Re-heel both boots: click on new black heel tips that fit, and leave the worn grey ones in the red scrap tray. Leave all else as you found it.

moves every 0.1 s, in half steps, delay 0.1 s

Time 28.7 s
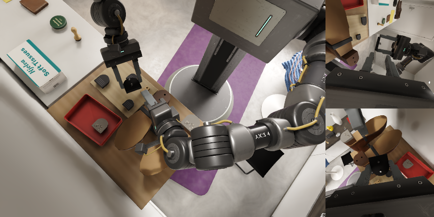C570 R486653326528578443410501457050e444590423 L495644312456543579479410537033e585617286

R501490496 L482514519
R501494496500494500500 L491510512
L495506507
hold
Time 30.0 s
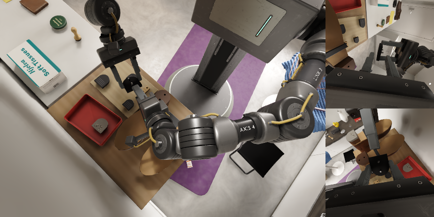C570 R486651325531577445413500451050e444590423 L491647317456542579479409536031e583620287

L491512518502500501494
L491512518
L491510516
L496510511
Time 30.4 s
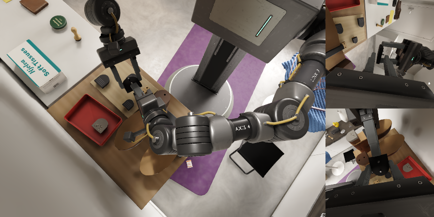C570 R486651325531577445413500451050e444590423 L489649320456541580480409536025e582622288

L497508507
hold
L499502502
L500502500500500500476
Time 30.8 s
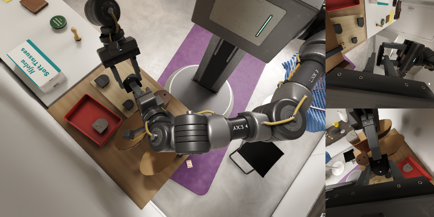C570 R486651325531577445413500451050e444590423 L488649321456541580480409535025e582623288

hold
hold
hold
hold
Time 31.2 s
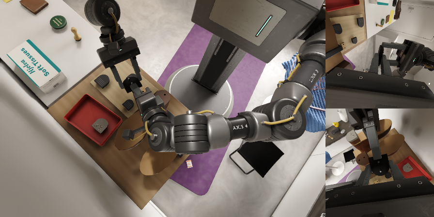C570 R486651325531577445413500451051e444590423 L488649321456541580480409535008e581623288

hold
R500500500500500500527
hold
hold
hold
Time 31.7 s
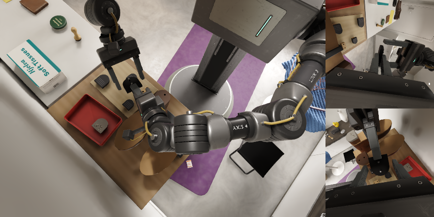C570 R486651325531577445413500451078e444590423 L488649321456541580479409535008e582623288

hold
hold
L502502501497504507500
L502502501491510518500
L500502500482518534500
